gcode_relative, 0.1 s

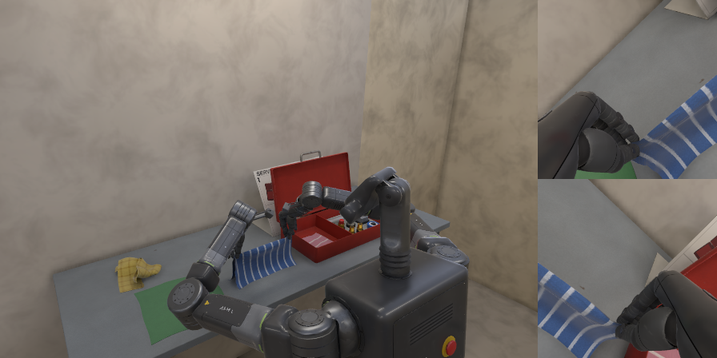R 610 -125 115, 0 0 -100, 99 11 0, 0, tips 14 39 126, 18 52 126, 5 50 126, -13 47 121, -28 49 109. L 601 101 116, -1 0 -100, -100 9 1, 0, tips 16 -41 125, 21 -54 126, 4 -48 125, -13 -47 121, -28 -49 109. Base. Camera -380 598 782, 79 -51 -34, -55 -84 -1

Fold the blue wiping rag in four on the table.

T1 G91 G1 X0.9 Y0.3 Z1.4
T2 G91 G1 X0.6 Y0.1 Z2.0 A0.0 B0.0 C0.0 S0.1
